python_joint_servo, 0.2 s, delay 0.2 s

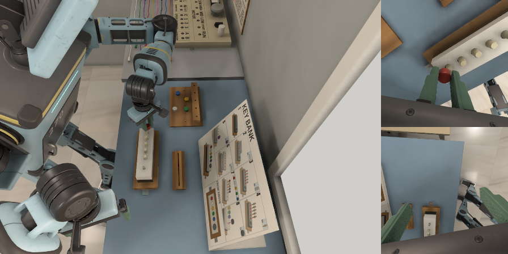R joints 139 68 -86 119 -70 108 -66, 394 -331 304, 0 -1 -100, -87 -50 0, 110. L joints 108 29 -87 125 84 -92 63, 365 74 116, 0 -1 -100, -53 -84 1, 20. Torso joints 417. Base. Camera 609 -436 920, -9 55 -83, 98 19 2
right.servo_j([2.418, 1.182, -1.507, 2.071, -1.226, 1.877, -1.151])
right.gripper.move(0.110)
left.servo_j([1.889, 0.500, -1.525, 2.173, 1.467, -1.609, 1.104])
left.gripper.move(0.020)
torso.move(0.417)
base.move(0.000, 0.000, 0.000)

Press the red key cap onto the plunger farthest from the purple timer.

left.servo_j([1.885, 0.480, -1.524, 2.178, 1.462, -1.609, 1.139])
left.gripper.move(0.000)
